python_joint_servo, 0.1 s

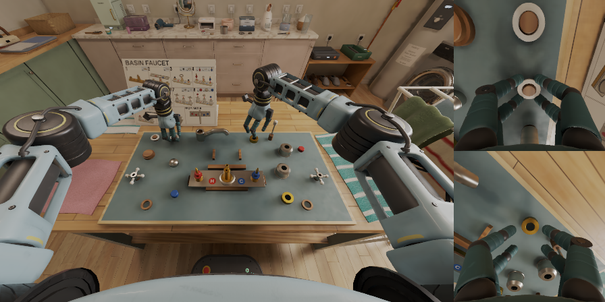R joints 86 16 -86 53 -94 90 -95, 604 -126 91, -1 0 -100, 66 -75 -1, 39, tips 18 -28 131, 19 27 131, -19 28 131, -19 -28 131. L joints 90 26 -105 51 -81 78 23, 615 238 38, 0 0 -100, 100 -2 0, 15, tips 19 15 130, 19 -16 131, -19 -17 130, -19 16 130. Torso joints 702. Base. Head 0 51. Camera 132 0 535, 62 0 -78, 0 -100 0
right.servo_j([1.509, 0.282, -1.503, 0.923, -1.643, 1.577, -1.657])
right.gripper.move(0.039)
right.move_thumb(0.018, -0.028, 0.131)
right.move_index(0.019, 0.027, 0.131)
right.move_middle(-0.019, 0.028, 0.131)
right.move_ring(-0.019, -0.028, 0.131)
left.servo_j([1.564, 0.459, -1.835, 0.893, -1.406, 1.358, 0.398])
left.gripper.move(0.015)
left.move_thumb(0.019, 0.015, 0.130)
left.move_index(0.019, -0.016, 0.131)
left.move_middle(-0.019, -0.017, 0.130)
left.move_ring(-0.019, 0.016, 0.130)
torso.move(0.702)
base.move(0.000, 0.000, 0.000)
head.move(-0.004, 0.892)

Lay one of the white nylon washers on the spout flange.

right.servo_j([1.494, 0.278, -1.510, 0.915, -1.655, 1.552, -1.680])
right.move_thumb(0.018, -0.027, 0.131)
right.move_middle(-0.019, 0.027, 0.131)
left.gripper.move(0.000)
left.move_thumb(0.019, 0.012, 0.129)
left.move_index(0.019, -0.011, 0.129)
left.move_middle(-0.019, -0.011, 0.129)
left.move_ring(-0.019, 0.010, 0.129)
